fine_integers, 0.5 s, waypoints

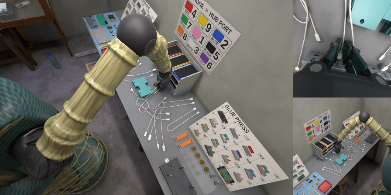R 778 -315 35, 8 -4 -100, 46 89 0, 15. Base. Camera 191 -501 943, 44 21 -87, 59 -80 10
77836,-31499,3466,7179,29724,-358,1497,0,0,0

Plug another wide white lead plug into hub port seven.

78704,-31974,3515,7168,29672,-391,759,1,0,3
